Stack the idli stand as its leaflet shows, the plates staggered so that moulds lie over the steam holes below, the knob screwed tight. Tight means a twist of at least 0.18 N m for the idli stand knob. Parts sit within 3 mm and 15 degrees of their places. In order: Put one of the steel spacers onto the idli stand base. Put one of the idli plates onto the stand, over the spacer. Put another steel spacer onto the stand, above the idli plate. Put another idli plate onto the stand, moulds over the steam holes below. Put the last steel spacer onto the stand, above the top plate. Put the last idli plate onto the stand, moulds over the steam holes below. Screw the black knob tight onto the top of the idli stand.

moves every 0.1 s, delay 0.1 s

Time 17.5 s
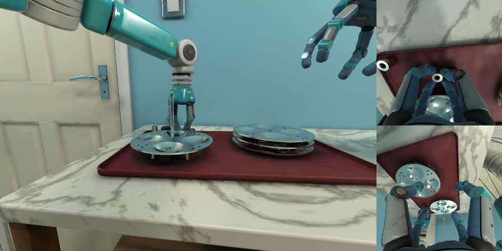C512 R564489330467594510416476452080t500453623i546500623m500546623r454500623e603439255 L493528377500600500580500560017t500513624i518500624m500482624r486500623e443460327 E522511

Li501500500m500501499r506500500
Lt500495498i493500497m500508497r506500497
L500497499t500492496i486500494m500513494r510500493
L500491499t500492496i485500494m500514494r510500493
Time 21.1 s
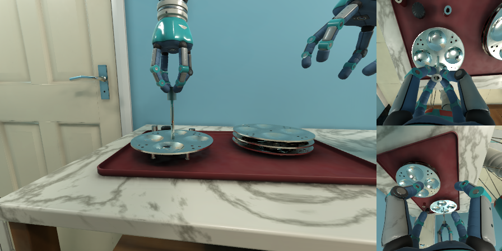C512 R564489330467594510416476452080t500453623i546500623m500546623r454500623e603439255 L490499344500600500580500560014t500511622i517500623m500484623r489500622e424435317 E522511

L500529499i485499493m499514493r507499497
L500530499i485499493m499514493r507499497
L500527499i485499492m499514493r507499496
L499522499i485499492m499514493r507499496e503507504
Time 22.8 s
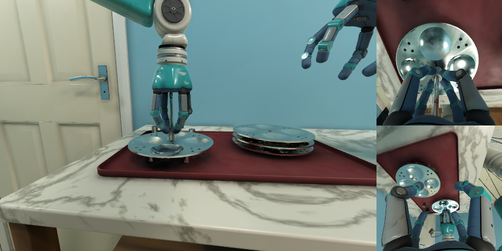C512 R564489330467594510416476452080t500453623i546500623m500546623r454500623e603439255 L490519340500600500580500560014t500511622i517500623m500484623r489500622e425442320 E522511

Li485498493m498515493r507499497
Li485498493m498515493r507499497
Li485498493m498515493r507499497
Li485498493m498515493r507499496
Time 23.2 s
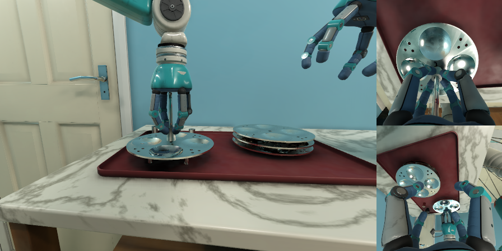C512 R564489330467594510416476452080t500453623i546500623m500546623r454500623e603439255 L490519339500600500580500560014t500511622i517500623m500484623r489500623e425442320 E522511

R500497499 Lt500495498i488499495m498511495r505499497
R500491500 Lt500498499i496500498m499504498r502500499
R500484503 L500498499500499500500t500501500i501500500m500499500r499500500
R503480513 L500491500499494499500t500502500i502500500m500498500r498500500
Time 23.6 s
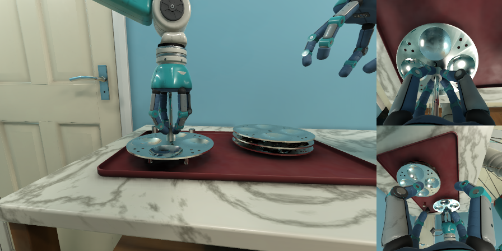C512 R564487330467594510416476452080t500453623i546500623m500546623r454500623e602439255 L490519339500600500580500560015t500511622i518500623m500483623r489500623e425442320 E522511

R506482523 L502484500499488497500t500503500i503500500m500497500r497500500
R507490526 L504484502499487497500t500504500i504500500m500496500r495500500
R506498524 L506489503499489497500t500513501i511500500m500489500r486500501
R507502522 L508492503499490498500t500521501i518500500m500482500r478500501
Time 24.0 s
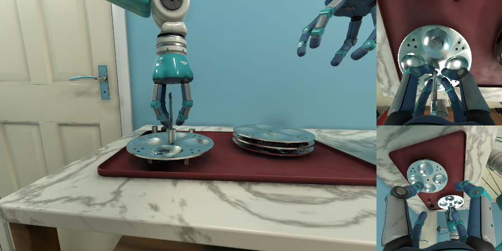C512 R566481339467594510416475452080t500453623i546500623m500546623r454500623e594441262 L491514340503600499570499571023t500515623i522500623m500479623r485500623e424440319 E522511

R506506522 L509492504499488498500t500526501i524500500m500476500r473500501
R504520518 L513495507498484496500t500521500i519500500m500481500r477500500
R503536513 L518498510497479495500t500513499i510500499r486500499
R504545507 L522500511496478496500
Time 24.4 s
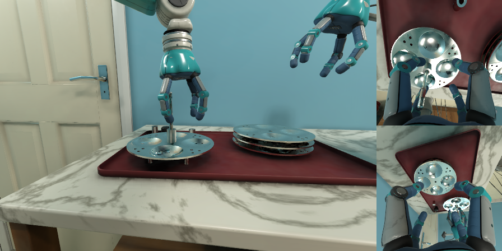C512 R568488348467594510416476452080t500453623i546500623m500546623r454500623e583450271 L496512343509600497554498584074t500543624i545500624m500456624r458500624e426440319 E522511

R502547502 L524499512496479496500
R500541499 L523500511496481496500i501500500
R499534499 L522500511496481496500
R500525499 L522500512496481496500
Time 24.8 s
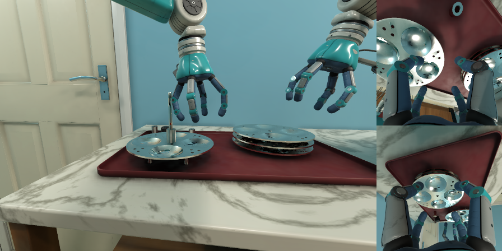C512 R569507349467594510416476452080t500453623i546500623m500546623r454500623e588458271 L507513348516599495525501597080t500547623i546500623m500453623r454500623e434443321 E522511

R500516499 L523500512496481496500
R500507499 L523501511495481497500e522506500
L523501512495481497500
L523500512495481497500
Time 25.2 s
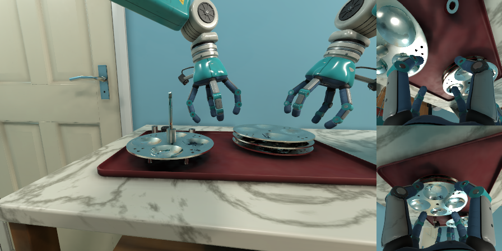C512 R569514349467594510416476452080t500453623i546500623m500546623r454500623e590461271 L517514353522597493497508600080t500547623i547500623m500453623r454500623e442446322 E522511

L522500511494481497500
L522500512493481496500
L522500511493482496500
L519500510494485497500
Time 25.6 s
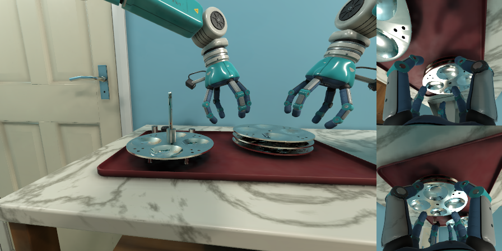C512 R569514349467594510415476452080t500453623i546500623m500546623r454500623e590461271 L526514359529595491470519594080t500547623i547500623m500453623r454500623e452451322 E522511

L514499507496489499500
L508499504498493499500
hold
hold
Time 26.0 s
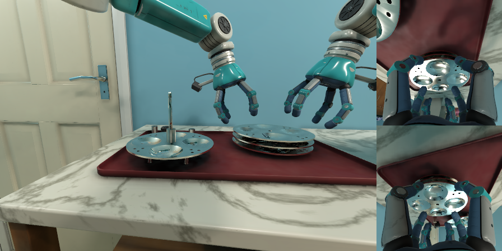C512 R569514349467594510416476452080t500453623i546500623m500546623r454500623e590461271 L532515362533594490457524587080t500547623i547500623m500453623r454500623e459456322 E522511

L500498499
hold
hold
hold
R501504502 L502503499
